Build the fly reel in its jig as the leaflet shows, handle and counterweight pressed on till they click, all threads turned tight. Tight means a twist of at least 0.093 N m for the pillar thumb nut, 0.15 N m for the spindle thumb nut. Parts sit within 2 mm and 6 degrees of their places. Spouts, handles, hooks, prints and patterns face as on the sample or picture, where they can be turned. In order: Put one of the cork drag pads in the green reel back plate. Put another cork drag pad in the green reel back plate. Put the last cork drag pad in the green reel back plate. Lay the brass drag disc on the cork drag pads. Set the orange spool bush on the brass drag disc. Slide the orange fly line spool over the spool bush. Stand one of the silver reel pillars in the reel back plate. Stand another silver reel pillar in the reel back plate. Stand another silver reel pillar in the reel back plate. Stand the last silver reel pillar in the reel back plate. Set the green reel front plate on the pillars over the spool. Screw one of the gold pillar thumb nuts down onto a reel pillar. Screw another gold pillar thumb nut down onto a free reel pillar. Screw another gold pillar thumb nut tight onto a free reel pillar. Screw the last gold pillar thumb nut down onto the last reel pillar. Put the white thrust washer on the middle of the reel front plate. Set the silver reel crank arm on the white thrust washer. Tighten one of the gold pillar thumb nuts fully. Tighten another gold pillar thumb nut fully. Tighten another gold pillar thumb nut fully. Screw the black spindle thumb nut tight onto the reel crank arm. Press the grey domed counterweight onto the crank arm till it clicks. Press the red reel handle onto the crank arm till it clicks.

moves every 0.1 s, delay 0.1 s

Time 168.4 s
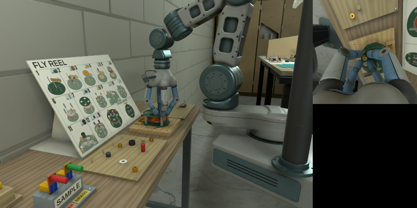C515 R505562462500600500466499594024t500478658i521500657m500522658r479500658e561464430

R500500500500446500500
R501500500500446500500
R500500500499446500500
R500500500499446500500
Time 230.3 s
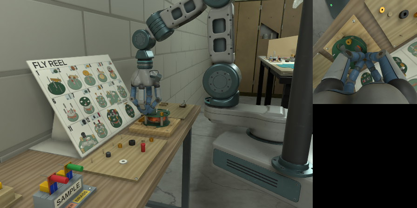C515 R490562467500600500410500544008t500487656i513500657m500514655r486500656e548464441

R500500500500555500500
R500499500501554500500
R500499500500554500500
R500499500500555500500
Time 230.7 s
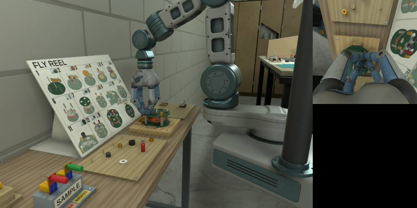C515 R490562467500600500469500595008t500487656i513500657m500514655r486500656e546464437

R501499500500555500500t500507496i486499492r514499492
R501499500500555500500i486499492r514499492
R500499500500555500500i486499492r514499493
R500500500500555500500t500507497i486499492r514499493
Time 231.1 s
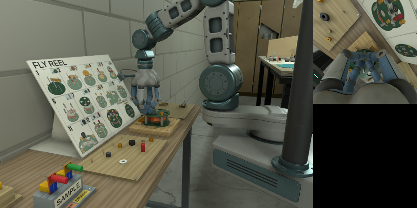C515 R490562467500600500547500588008t500487656i513500657m500514655r486500656e544464433

R500499500500554500500i486498493r514498493
R500499500500554500500i486498492r514498492
R500499500500555500500i486498492r514498492
R500499500500554499500i486498492r514498492
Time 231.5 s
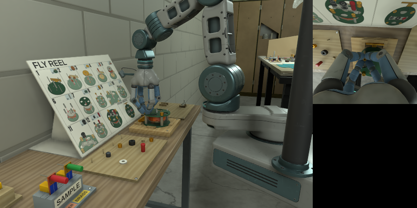C515 R490562467500600500596501528008t500487657i513500657m500514655r486500657e542464430

R501499500500547499500i486498492r514498492
R500499500501537500500i486498492r514498492
R500499499501522500500i486498492r514498492
Ri486498492r514498492
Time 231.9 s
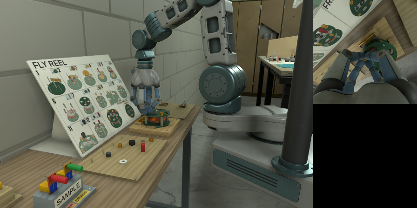C515 R490562467500600500594500466008t500487657i513500657m500514655r486500657e541464428

Ri486498492r514498492
Ri486498492r514498492
Ri486498492r514498492
Ri486498492r514498492
Ri486498492r514498492
R500498500i486498492r514498492
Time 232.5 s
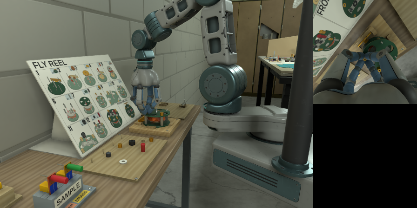C515 R490562467500600500593500464008t500487656i513500657m500514655r486500656e541464428

Ri486498492r514498492
Rt500507496i486498492r514498492
Ri486498492r514498492
Ri486498492r514498492
R500499500500498500500t500504498i493499496m500496498r507499496
R500498500500495500500t500500501i501500500m500499500r500500501
R501498500500488500500t500498500i502500500m500502500r498500500
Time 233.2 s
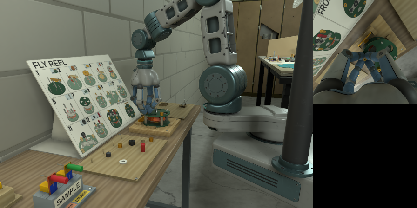C515 R490562467500600500594500467010t500486657i514500657m500515656r485500657e541464428

R501498500500478500500t500496500i504500500m500504500r496500500
R500499500499467500500t500496499m500505499r496500499
R500500500499456500500t500496500i504500500m500502500
R500501500500449500500t500497500i504500500m500501501r497500500
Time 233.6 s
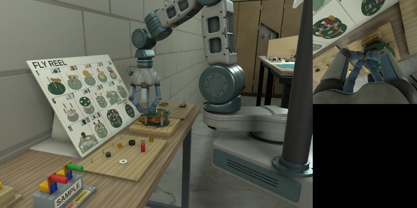C515 R490562467500600500599500512018t500482656i517500657m500519655r481500657e542464430

R501500500500446500500t500497501m500501502r498500501
R501500500500446500500m500502502
R500500501500446500500i502500500m500502501
R500500500500446500500r499500500
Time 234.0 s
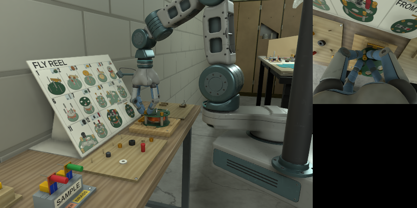C515 R490562467500600500568500573022t500479657i520500657m500520657r479500657e544464432

R500500500499446500500
R500500500499445500500m500501500
R500500500500445500500
R500500500500446500500
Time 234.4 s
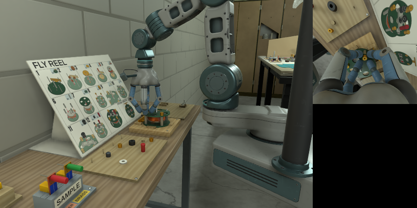C515 R490562467500600500485500599023t500479657i522500657m500521657r479500657e546464437

R500500500500446500500
R500500501500446500500
R500500500500446500500
R500500500500446500500e503500507
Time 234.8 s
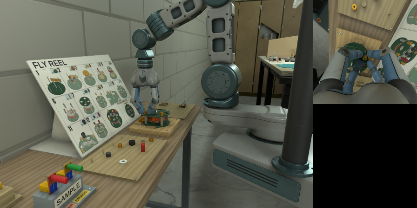C515 R490562467500600500419500559023t500479657i522500657m500521657r479500657e548464441

R500500500500446500500
R500500500500446500500
R501500500500446500500
R500500500500446499500
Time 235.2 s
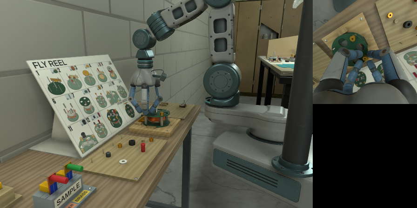C515 R490562467500600500401500484023t500479657i522500657m500521657r478500657e550464444

R500500500500446499500
R500500500500446500500
R501500500499446500500
R500499500500446500500
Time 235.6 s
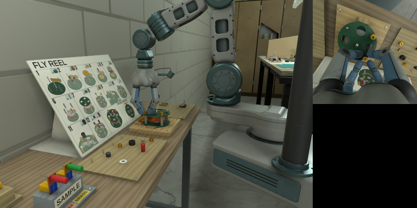C515 R490562467500600500443500418023t500479657i522500657m500521657r478500657e551464449

R500500500500446500500
R500500500500446500500
R500500500500446500500
R500500500500446500500
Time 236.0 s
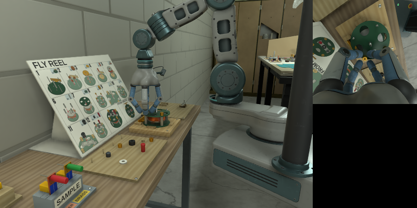C515 R490562467500600500518500402023t500479657i522500657m500521657r478500657e552464452

R500500500500446500500
R500500500500450500500
R500500500499457500500
R500500500499471500500
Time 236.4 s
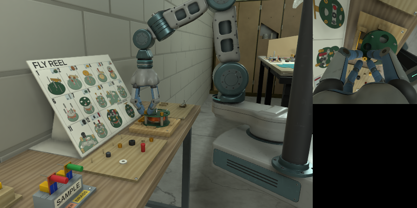C515 R490562467501600500579500438023t500479657i522500657m500521657r478500657e553464455

R500500501500486501500
hold
R500500500500500500500
hold
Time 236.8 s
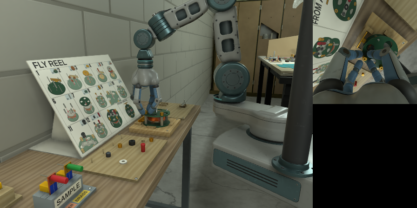C515 R490562467500600500586500449023t500479657i522500657m500521657r478500657e553464456

hold
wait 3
R501500500
hold
hold
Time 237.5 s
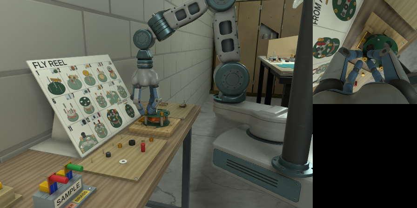C515 R490562467500600500586500448023t500479657i522500657m500521657r478500657e553464456

hold
Rt500505500i496500500m500496500r504500500
hold
Rt500505500m500495500r504500500
Rt500505500i496500500m500495500r505500500
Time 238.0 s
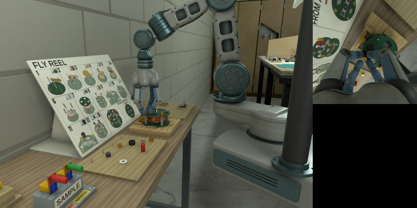C515 R490562467500600500586500448015t500484657i518500657m500518657r482500657e553464456

Rt500505500i496500500m500495500r505500500
Rt500501500i496500500m500495500r505500500
Rt500499500i496500501m500501500r499500500
Rt500499499i496500500m500500499
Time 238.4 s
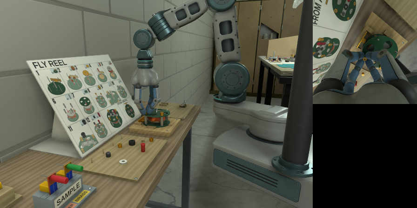C515 R490562467500600500586500448011t500485658i515500658m500515658r484500658e553464456

Rt500505498i498500499m500495498r505500498
Rt500508496i493500495m500489495r512500495
Rt500508497i493500495
Rt500508497i491500495m500489495r512500495
R500500500500507500500i491500495m500488494r512500494
R500500500500519500500t500508496
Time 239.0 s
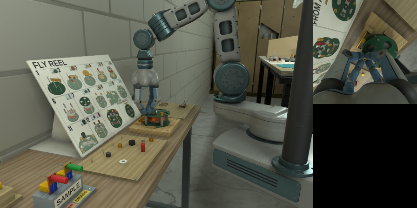C515 R490562467500600500585500447009t500486658i513500657m500514657r485500658e553464455

R500500500500532500500
R500500500500545500500i490500495r513500494
R500500500500552500500t500509495i489500494m500486492r514500492
R500500500500554500500t500510495i488500494m501484492r516500492e497499489
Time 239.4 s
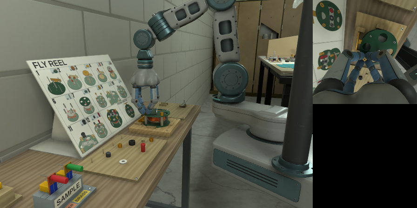C515 R490562467500600500547500412008t500487657i513500656m500514657r485500658e553464454

R500500500500555500500i487500493m501483491r517500491
R500500500500555499500
R500500500500555499500m501484491r516500491
R500500500500555500500m501484491
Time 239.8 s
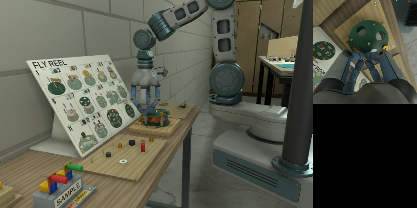C515 R490562467500600500469500405008t500487657i513500656m500514657r485500658e551464449

R500500500500555500500
R500500500500554500500
R500500500500554500500
R500500500500555500500
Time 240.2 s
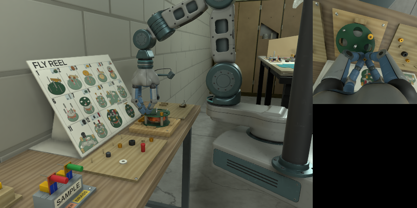C515 R490562467500600500410500456008t500487657i513500656m500514657r486500658e550464445

R500500500500555499500i488500494m501484491
R500500500500555499500m501483491
R500500501500555500500m501483491
R500500501500555500500t500511494m502483491
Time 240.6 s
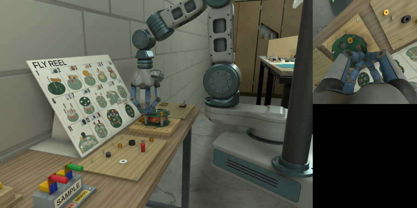C515 R490562467500600500406500534008t500487657i513500657m500514657r486500658e548464441

R500500500500555500500m502483491
R500500500500555500500m502483491
R500500500500554500500m502483491
R501500500500554500500m502483491
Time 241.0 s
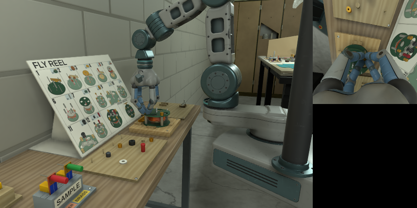C515 R490562467500600500460500591008t500487657i513500657m500514657r486500657e546464438

R501500500500555500500m502483491
R500499500500555500500i489501494m502483491
R500499500500555500500i489501494m502483491
R500500500501555500500t501510495i489501494m502483491
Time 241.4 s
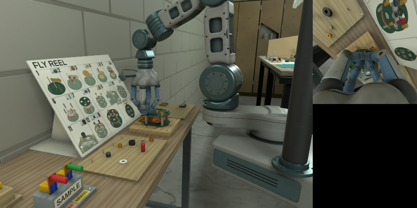C515 R490562467500600499538501593008t500487657i513500657m500514657r486500657e544464434

R500500500501555500500t501510495i489501494m503483491r516501492
R500499500500555500500t501510495m503483491r516501492
R500499500500555500500t501510495m503483491r515501492
R500500500500555500500t501509495i490501495m503485491r514501493
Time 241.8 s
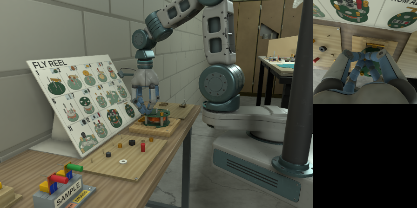C515 R490562467500600500593500537007t500487657i513500657m500513657r486500657e542464431

R500500500500551500500t501507496i493501496m503488493r510501494
R500499500500543500500m503488493
R500499500500530500500t501507497m503487493r510501495
R500499500500514500500t501509496i490501495m503486492r511501494
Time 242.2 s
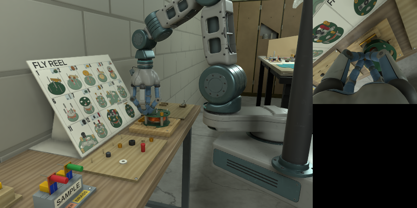C515 R490562467500600500596500471008t500487657i514500657m500513657r487500657e541464429

R500499500500504500500t501510495i489501494m503484491r513501493
Rt501511495i487501494m503483491r514501493
Rt501511495m503483491r514501493
R500499500500498500500t500505497i494500497m502491495r507500496
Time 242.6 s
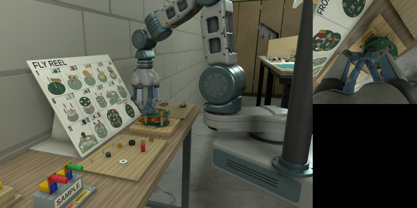C515 R490562467500600500593500464007t500487657i514500657m500513657r487500657e541464429

R500499500500495500500t500499500i500500499m500500499r499500500
R500499500500488500500t500498500i502500500m500502500r498500500
R500499500500479500500t500496500i504500500m500504500r496500500
R501499500500467500500t500493500i507500500m500506500r493500500
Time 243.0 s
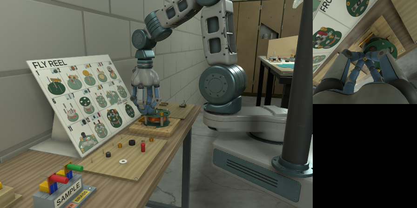C515 R490562467500600500597500477011t500485658i516500657m500516657r485500657e541464429

R501500501500456500500m500506500r494500500
R500500500500449500500i504500500m500504500
R500500500500446500500
R500500500500446500500
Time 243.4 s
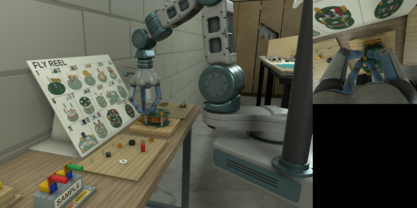C515 R490562467500600500591500541023t500479658i521500657m500521657r479500657e543464431

R500500500500446500500
R500500500500446500500
R500500500499446500500
R501500500499446500500
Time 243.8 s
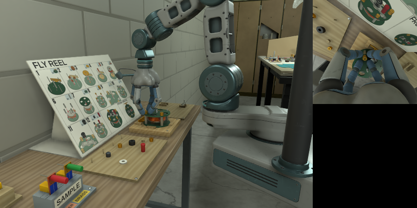C515 R490562467500600501535499594024t500478658i522500657m500521657r479500657e545464435

R501500501500446500500
R500500500500446500500
R500500500500446500500
R500500500500446500500
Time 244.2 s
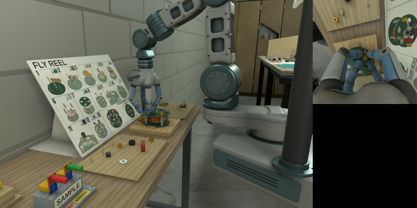C515 R490562467500600500457500590024t500478658i522500657m500521657r479500657e547464439

R500500500500446500500
R500500500500446500500
R500500500500446500500
R500500500500446500500
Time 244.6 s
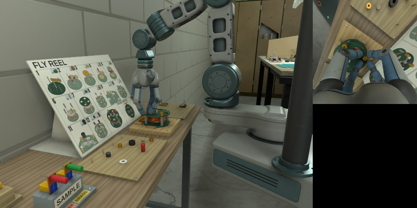C515 R490562467500600500406500533024t500478658i522500657m500521657r479500657e549464443

R500500500500446499500e501500507
R500500501500446499500
R500500500500446500500
R500500500499445500500
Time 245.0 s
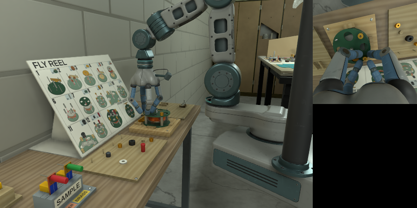C515 R490562467500600500410500456024t500478658i522500657m500521657r479500657e550464446

R500500500500445500500
R500500500500446500500
R500500500500446500500
R500500500500446500500
